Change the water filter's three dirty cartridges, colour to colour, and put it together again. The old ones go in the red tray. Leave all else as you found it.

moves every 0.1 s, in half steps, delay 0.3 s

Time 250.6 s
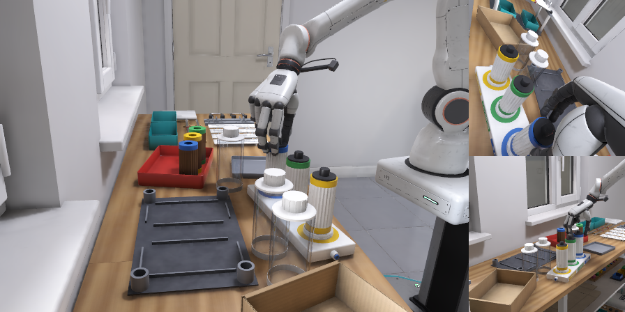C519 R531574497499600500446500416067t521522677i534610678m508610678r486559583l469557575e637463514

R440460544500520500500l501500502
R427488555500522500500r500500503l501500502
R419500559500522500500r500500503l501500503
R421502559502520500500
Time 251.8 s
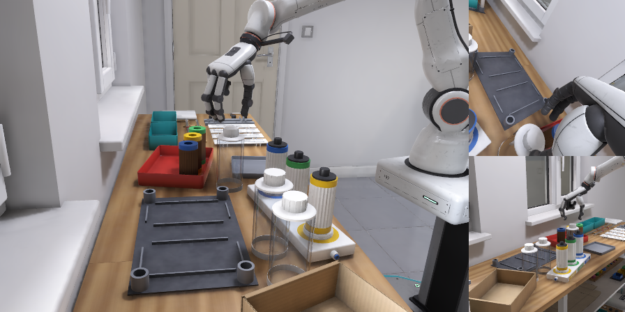C519 R500561520501600500420500440070t521521677i534612678m508612678r486558594l469555585e619468520

hold
hold
hold
hold
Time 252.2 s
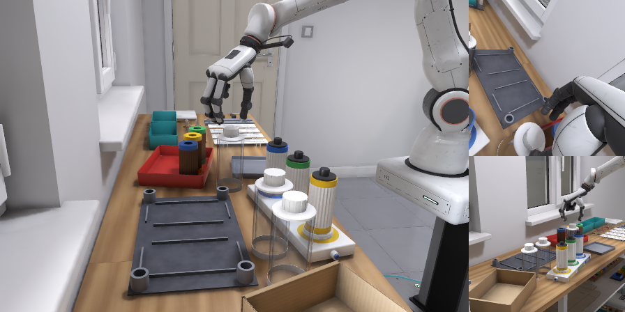C519 R500562520500600500420500440070t521521677i534612678m508612678r486558594l469555585e619468520

hold
R504518502t500505500i500495500m500495500
R504536502
R504544502t500505500i500494500m500495500
R502534502i500498500m500499500
R502520502t501512499i499493499m500494499r500500497l501501498
Rt500501500i500498500m500499500r500499500l501500500
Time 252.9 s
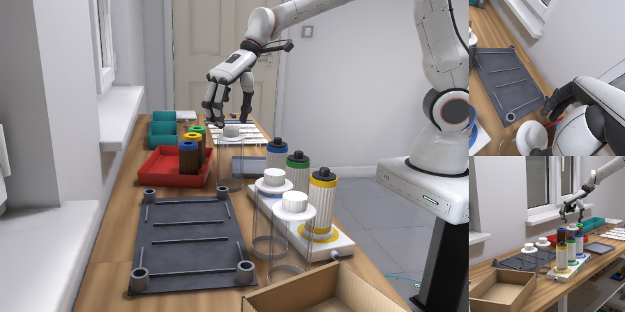C519 R500565520500600500420500440065t521523677i534610678m508609678r486558594l469555585e619468520

Rt500499500i500501500
Ri501503500
Ri500501500
hold
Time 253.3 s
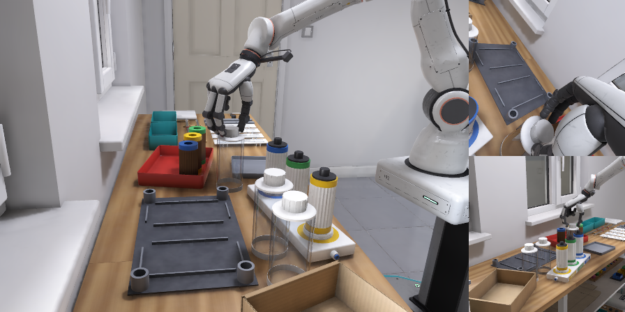C519 R500572521500600500420500440050t522532676i533602678m508603677r486557592l470556584e617469521

Rt500506500i500494500m500495500
R502498500498498500500t500511500i500489500m500489500
Rt500512500i500487500m501488500
R502500500t500511500i500487500m501488500
Rt500500499i500499500m500499500
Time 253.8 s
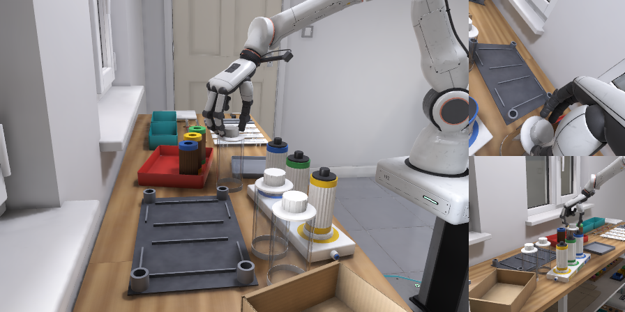C519 R500571521500600500420500440053t521529677i534603678m508604678r486557594l470555585e617469521

Rt502518495i498492497m499493496r500501498l500501498
Rt504537488i497484494m499485493r500500496l501500496
R502500500t506549481i497477492m499479491r500500496l501501496
R502500500500502500500i497477492m499479491r500500496l501501496
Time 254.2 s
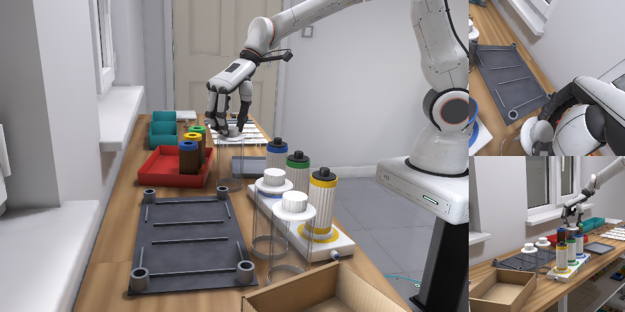C519 R500571521500600499421499439037t521535678i534593679m509594679r486557594l470555585e617469521

Rt506548481i496475492m499477491r500500496l501501496
R502488500r500501496
R502464500r500501496l500501497
R502434500500496500500i497474491r500501496l500501497
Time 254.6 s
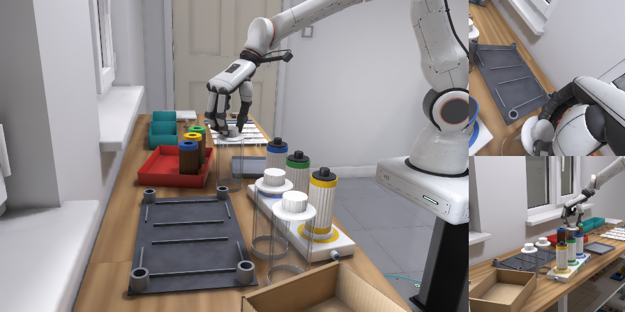C519 R500572521500600499420499440034t521538676i534593678m508594677r486557589l470556580e617469521

R502412500500490500500
R500400500500484500500r500501497l500501497
R500392500500478500500
R502390502500474498500i495475491m499477490r499502498l500501498
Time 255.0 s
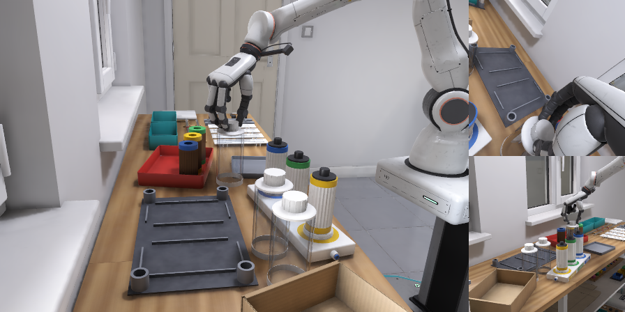C519 R500565521500600499421500439034t521539676i534593678m508594678r486558584l470558576e619468521

R502388502500472498500
R506390495500468498500
R515392489500462498500r500502499
R534406475498454498500
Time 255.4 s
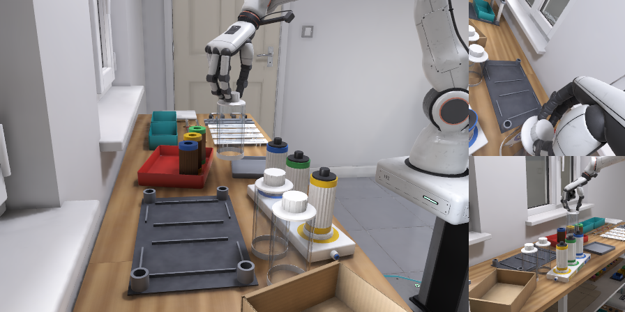C519 R500543521500600500431500428034t521539676i535593678m508594678r486559581l469559573e619468521

R558430457498444498500
R575458443500440498500
R585478436500438498500
R587492436500440496500
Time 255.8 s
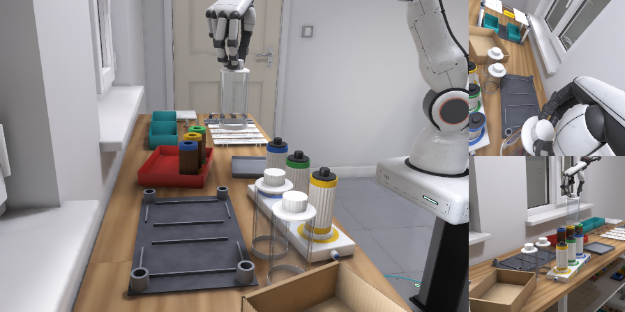C519 R504522518499600500454500411034t521539676i534593678m508594678r486561580l469559572e614471523

R583498436497442494500
R569504446497452494500
R551516461500466496500
R530520479500480496500
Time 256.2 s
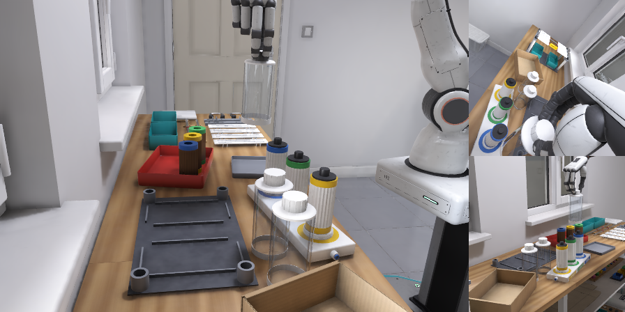C519 R520516506498600501497501400034t521539676i534593678m508594678r486561580l469559572e617469519

hold
R504502500
hold
hold
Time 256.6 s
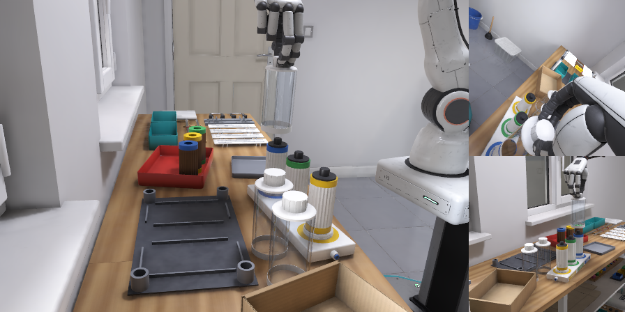C519 R531519497499600501524501403034t521539676i534593678m508594678r486561580l469559572e621467516

R502514500500498498500
R502536500500496496500
R502560500500488498500
R504574500500480500500
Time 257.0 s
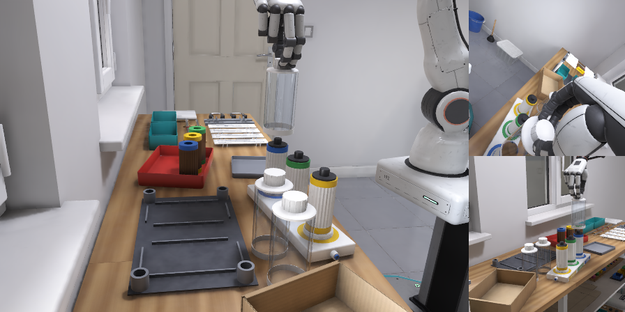C519 R532520497500600500525500403034t521539676i534593678m508594678r486561580l469559572e620467516

R504582500500478500500
R502584500500478500500
R502584500500482500500
R502582502500488500500
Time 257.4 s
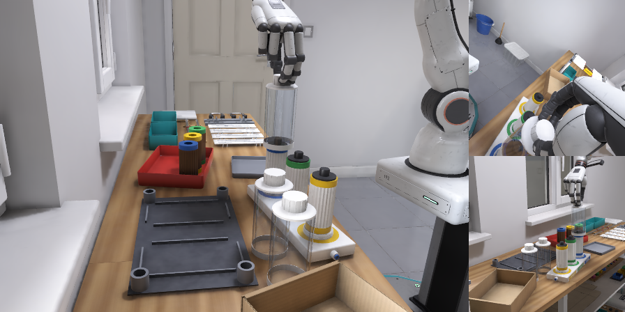C519 R532532497502600500533500406034t521539676i534593678m508594678r486561580l469559572e617468516

R502566502
R502550500
R504526500
hold
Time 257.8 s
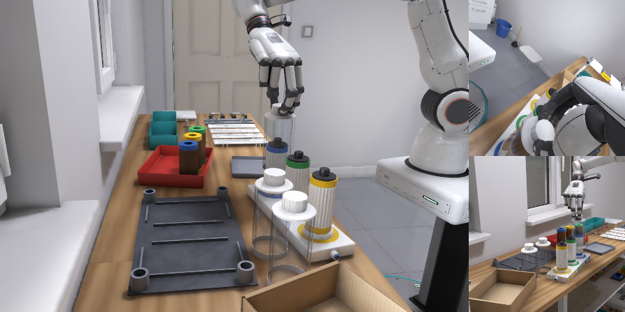C519 R532551497502600501545500411034t521539676i534593678m508594678r486561580l469559572e612471515

hold
hold
hold
hold
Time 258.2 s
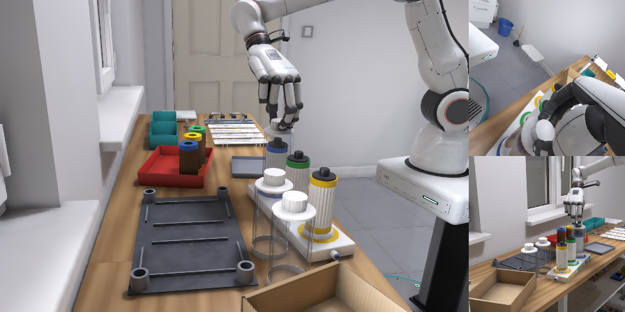C519 R532559497502600501546500411034t521539676i534593678m508594678r486561580l469559572e611471515

R500500502
R500504502
R500504500
R502502500
R502504500
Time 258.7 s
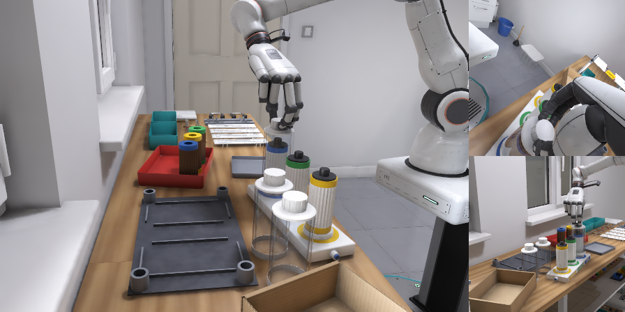C519 R532559497502600501545500411034t521539676i534593678m508594678r486561580l469559572e611471515

R502506502
R502506500
R502504500
hold
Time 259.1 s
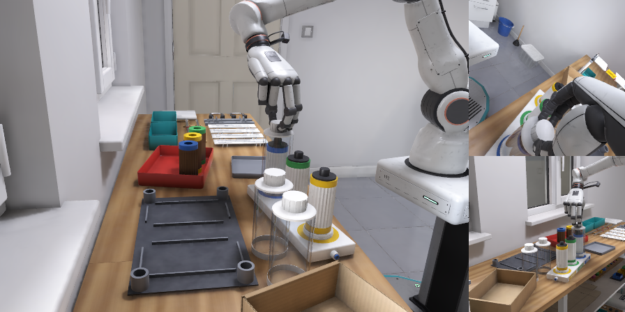C519 R531561497502600501545500411034t521539676i534593678m508594678r486561580l469559572e610472516

R500504498
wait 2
R502502498500526500500t504542484i496477492m500480492
R502500500500554500500t503538487i497479493m501482493
R502500500500576502500t502536488i497480494m501484494
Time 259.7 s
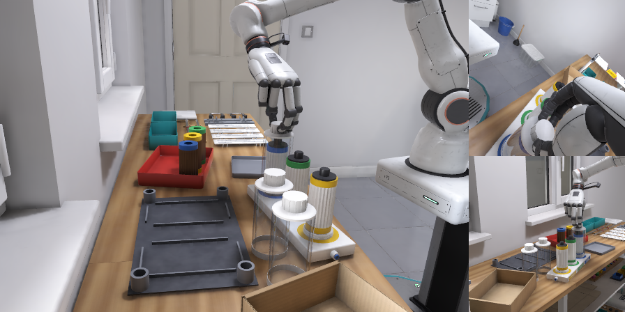C519 R532562497502600501545500411034t522538676i534593678m508593677r486561580l469559572e610472516

R502500500500590502500t502534489i497481494m500485494
R502502500500598502500t502533490i496482495
R502502500500598502500t503531491i497483495m499486495
R502502502500588504500
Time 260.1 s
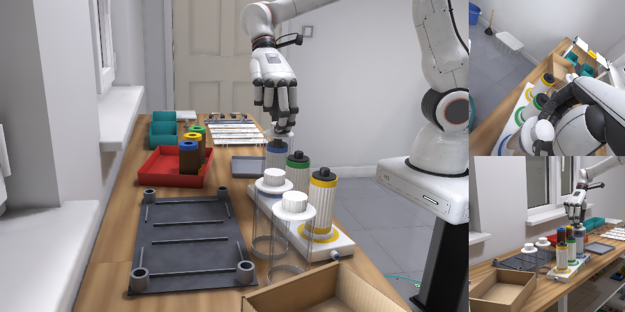C519 R532562497502600501513500401034t521538676i534593678m509593678r486561580l469559572e619468516

R502502502500580504500t504532490
R502502502500570504500t504535489i497483494
R502502500502560504500t505538488i496481494m500484494
R502504500502550502500t505540486i496480493m499482493
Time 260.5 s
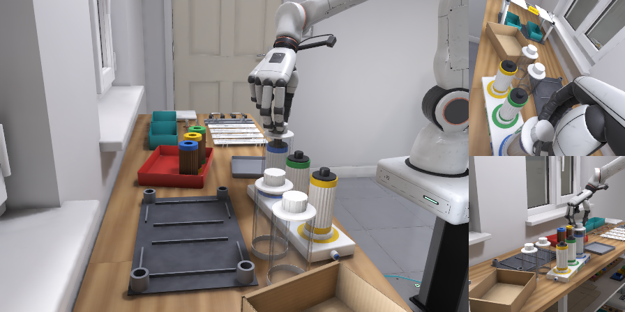C519 R532561497503600499445501416034t520537677i534592678m509593677r486561580l469559572e640462514

R502504502502548500500t505541486i496479493
R502504502502546500500t506541485
R502504502502540502500t506542485i497478493
R502504502502538502500
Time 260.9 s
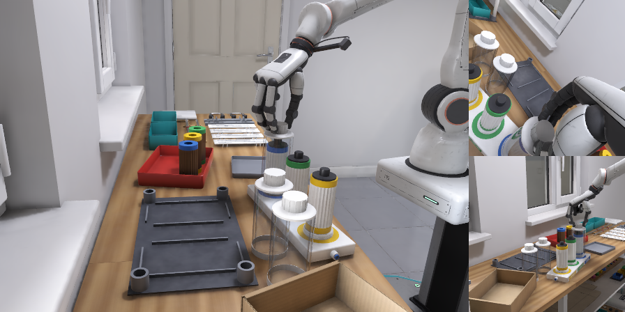C519 R532561497501600498414500450034t520537676i534593678m509593677r486561580l469559572e654462512

R502504502502536500500
R502504502502536500500t505539486i496479493m500482493
R502504504502536500500t505538487i496480493m500483493
R502504504502538500500t505537488m500483494
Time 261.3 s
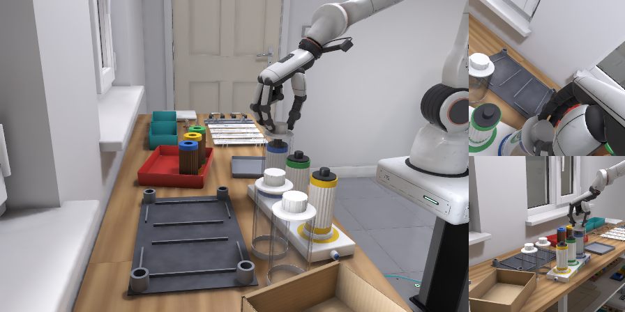C519 R532561497500600498402500479034t521538676i534593678m508593677r486561580l469559572e660462512

R502504504502540500500t505536488i497480494m500484494
R502504504502540500500
R502504504504538498500
R502504502504540498500
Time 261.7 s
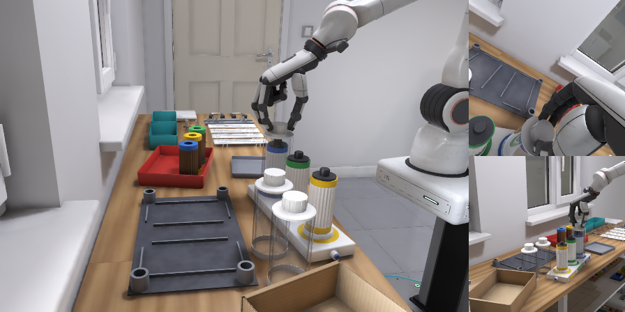C519 R532561497499600498400499507034t521538676i533593678m508593677r486561580l469559572e662462513

R502504504502554500500
R502504504502568500500
R500504504502578498500
R500502502502588498500
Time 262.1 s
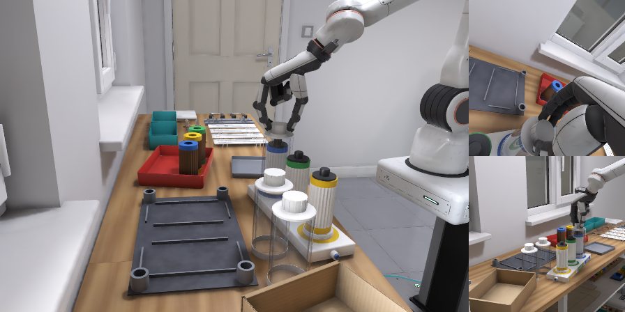C519 R532561497499600498406500535034t522538676i534593678m509593678r486561580l469559572e660462514

R500502502502596498500
R500502502502598498500t503535488
R502502502502598496500
R502502502502598496500
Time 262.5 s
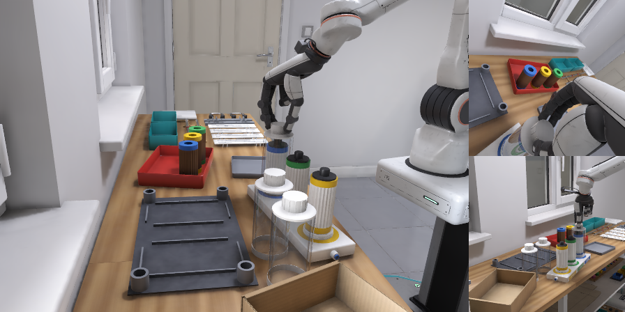C519 R532562497498600498441500580034t522538676i534593678m509593678r486561580l469559572e647462510

R502502502502598496500
R502500502500598498500
R502500502500598498500t504537488
R502500502498598498500
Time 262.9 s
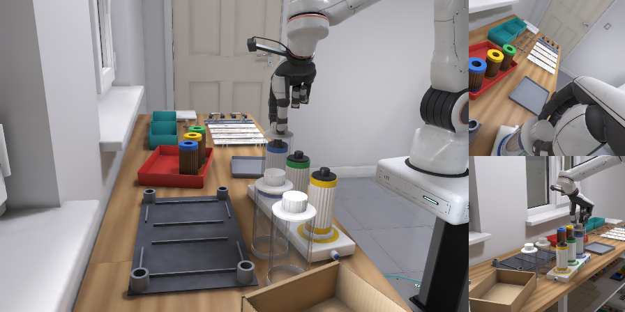C519 R532562497498600500509500600034t522538676i534593678m509593678r486561580l469559572e626466501

R502500500498590498500
R502500500498578498500t504536488
R502500500498554498500
R502500500498526498500t504535489
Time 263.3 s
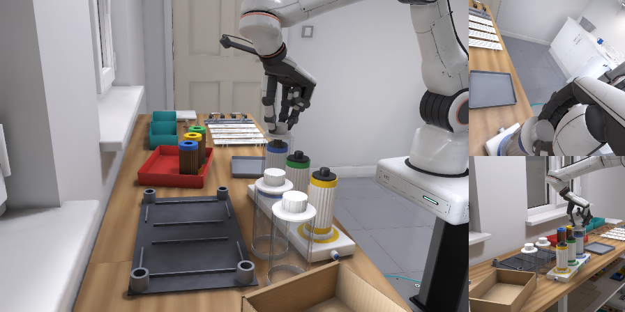C519 R532562497499600501574500567034t521538676i534593678m509593678r486561580l469559572e608474499

hold
hold
R502496500t503528492i498484495m500488495
R502496500500498500500t501511498i499494499m500495499
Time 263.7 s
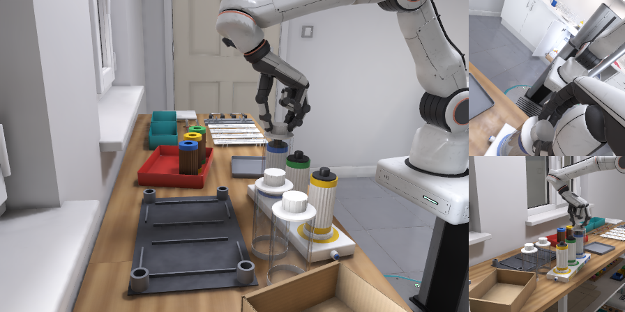C519 R532562497500600501595500532034t521538676i534593678m509593678r486561580l469559572e601478502

Rt500499500i500501500m500501500
R502496500500498500500t500499500m500501500
R502496500500496500500t500499500i499502500m500502500
R502496500500492500500t499498500i499502500
R502498502500470500500t499496499i499505499m500504499r500499501l500499501
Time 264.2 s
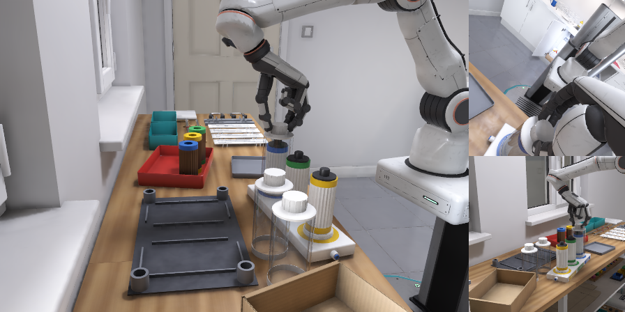C519 R532562497500600501595499532037t522536677i534594679m509594678r486561580l469559572e601478502

R502500502500444500500t499491499i500510499m500510499r500496504l500498505
R504498502500418500500t500493500i500508500m500508500r500497509
R504498502500402500500t500497500i500504500l501498508
R502498502500396502500r500500505l501500505
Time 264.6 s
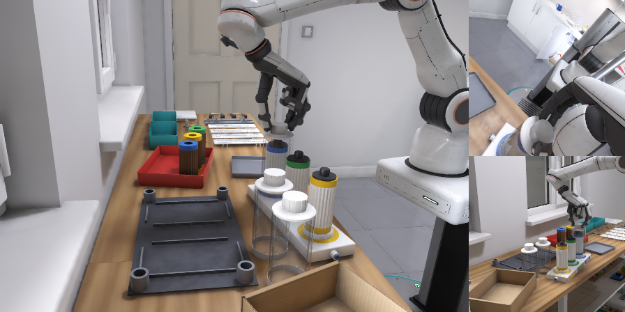C519 R532562497500600501591499542043t521534677i533598678m509597678r486561580l469559572e602477501

R502498502500394502500t500501500r500500503l500501504
R502496502502394502500r500500503l500500502
R502498502502396502500r500500503l500500502
R502498502500396502500r500500503l501499501
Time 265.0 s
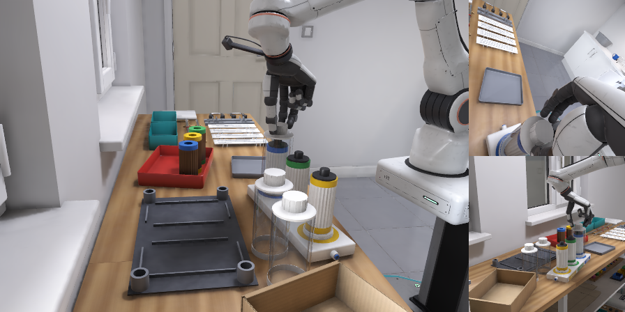C519 R532562497500600500543500590057t521527676i533605678m509605678r486558589l469556581e616470499

R502498502498394502500l501499501
R502498502498396502500l501499501
R502498502498402502500
R502498502500420502500
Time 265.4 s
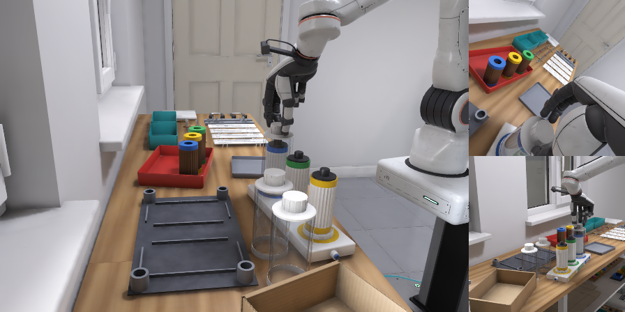C519 R532562497500600500466500594056t521528676i533605678m509605678r486558593l469557583e637463506

R502498502498438502500
R502498502498450502500
R500498502498452502500
R500498502498456502500
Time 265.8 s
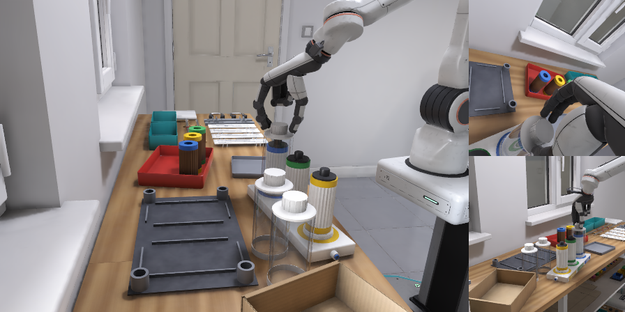C519 R532562497501600500413501549056t521528676i533605678m509605678r486557594l470556584e656462513

R500498502496460502500
R500498502496462502500
R500498502498464500500
R500500502498464500500
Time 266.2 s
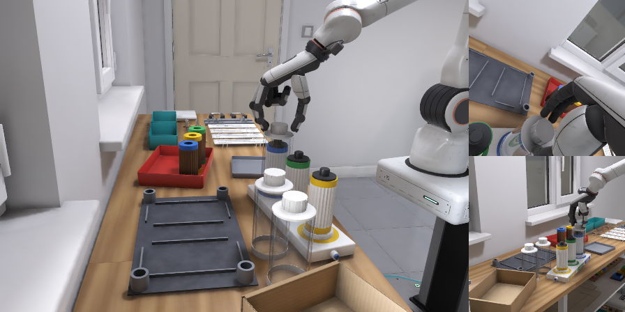C519 R532562497501600501401500514056t521528676i533605678m509605678r486557594l470556584e661462514

R500500502498464500500
R498498502498462500500
R498498500498460500500
R500498500498460500500
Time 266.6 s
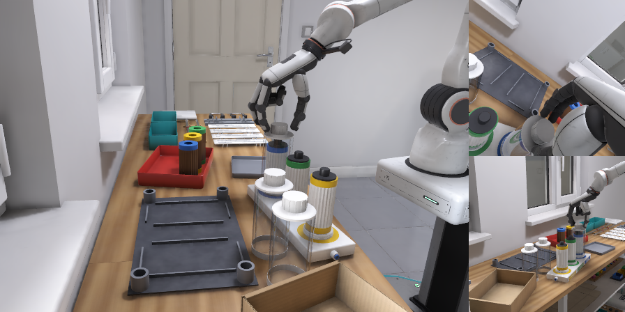C519 R532562497500600500401500489056t521528676i533605678m509605678r486557594l470556584e661462512

R500498502498460500500
R500498502496460500500
R500500500496452500500
R500500500498442500500
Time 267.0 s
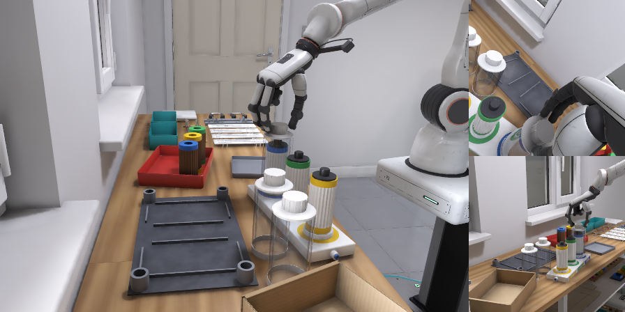C519 R532562497500600501409500458056t521528676i533605678m509605678r486557594l470556584e657462512

R498500502500436498500
R498498502500428498500
R500500502498416498500
R500500502498406496500
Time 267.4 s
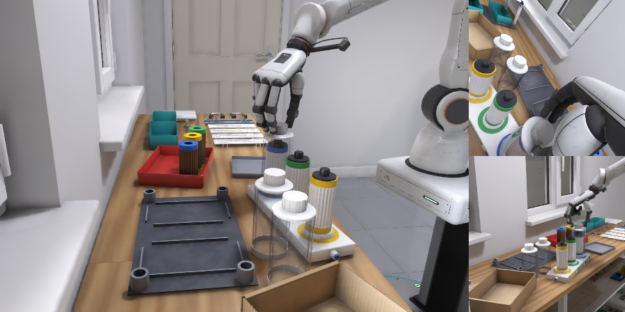C519 R532562497499600500431499428056t521528676i533605678m509605678r486557594l470556584e648462512

R500500502500400496500
R500500502500404496500
R500500502500416496500
R500502500502442496500
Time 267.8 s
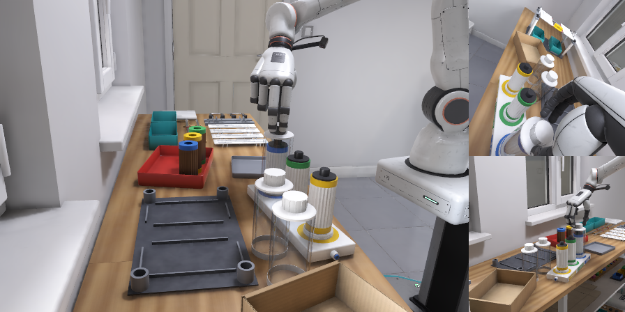C519 R532561497499600500486499401056t521528676i533605678m509605678r486557594l470556584e629465516

R502502500502472496500
hold
hold
hold
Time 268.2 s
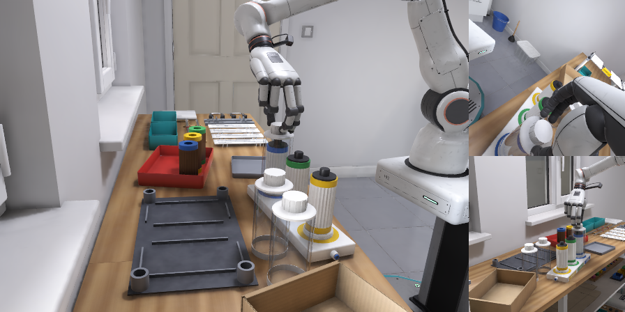C519 R531561497499600499546500411056t521528676i533605678m509605678r486557594l470556584e612471516

hold
Rt500502500i500498500m500498500
R502500502t500507500i500493500m500492500
R502500502500502500500t500511500i500488500m500488500
